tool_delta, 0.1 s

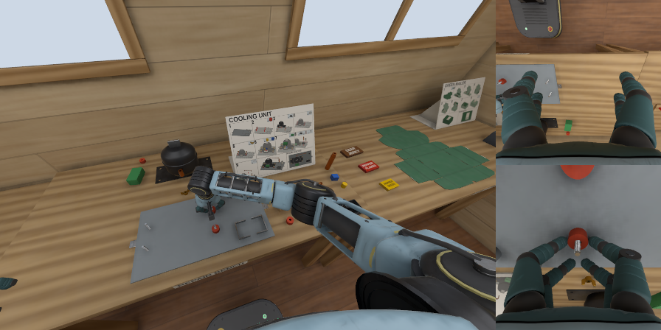R -148 591 350, -8 97 22, -95 0 -32, 28, tips 19 -23 131, 19 22 131, -19 12 128, -19 -12 128. L -455 328 13, 1 100 -1, -96 0 -28, 112, tips 19 66 131, 19 -66 131, -19 -66 131, -19 66 131. Base. Camera 618, 0 72 70, 100 0 0

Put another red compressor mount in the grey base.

R496499480500500499509t500495500i500505500m500514502r500487502 L500500500500500500500m500500500r500500500
